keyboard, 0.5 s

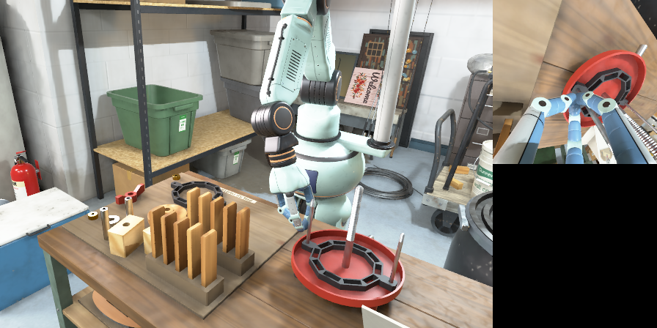R 143 455 715, 30 93 -22, 71 -37 -60, 0, tips 0 -4 145, 4 4 146, -6 3 146. Base. Camera 549, 2 39 92, 100 -4 0

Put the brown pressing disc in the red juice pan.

> a60 r19 w41 k3 q1 l4 z48 thumb 0 -52 19 index 60 37 33 middle -59 36 32
